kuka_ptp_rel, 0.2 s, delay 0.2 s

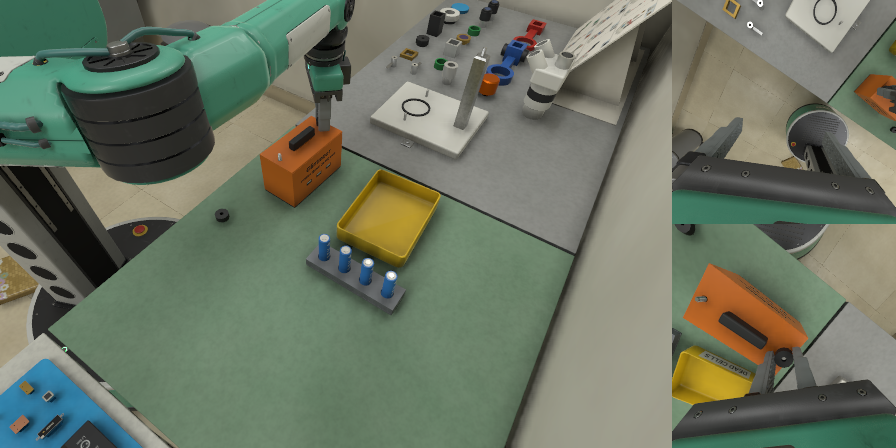R joints 97 1 -98 82 -81 83 -122, 551 125 109, -1 -1 -100, -37 93 0, 24. L joints 120 70 -94 110 108 -109 42, 479 403 305, 0 0 -100, 0 -100 0, 110. Torso joints 532. Camera 686 -494 582, -10 62 -78, 98 19 3

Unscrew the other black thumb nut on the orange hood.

R: PTP_REL {A1 0.36, A2 0.15, A3 -0.39, A4 0.23, A5 0.37, A6 -0.43, A7 5.61}
R: GRIP(39.2)
L: PTP_REL {A1 -0.02, A2 0.01, A3 -0.01, A4 0.05, A5 -0.02, A6 0.03, A7 0.02}
